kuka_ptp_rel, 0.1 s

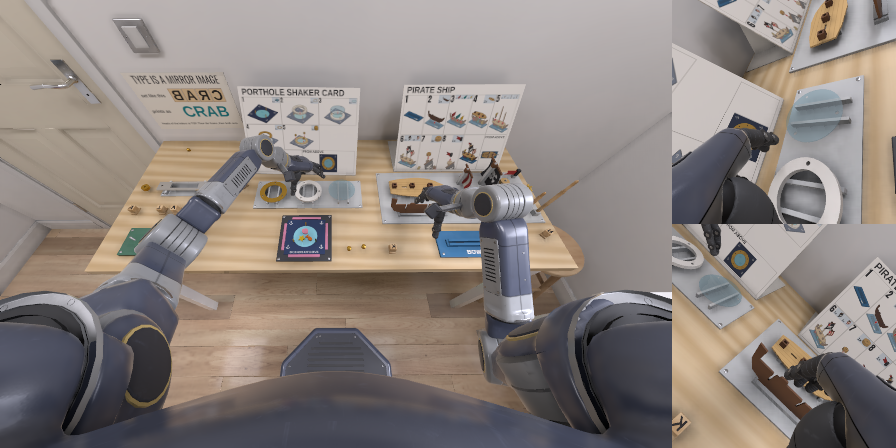R joints 69 26 -62 115 30 -88 -3, 452 -257 143, 0 0 -100, 98 18 0, 96, tips 15 -12 123, 21 106 124, 4 106 125, -13 107 122, -28 104 102. L joints 23 57 -62 50 70 -57 -39, 641 107 63, 0 0 -100, -62 79 0, 96, tips 15 6 125, 23 -120 118, 4 -124 122, -9 -37 59, -21 -38 54. Torso joints 580. Base. Head 0 58. Camera 103 0 667, 53 0 -85, 0 -100 0

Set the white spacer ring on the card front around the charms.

L: PTP_REL {A1 -0.26, A2 -0.26, A3 0.11, A4 -0.58, A5 0.03, A6 0.39, A7 -0.47}
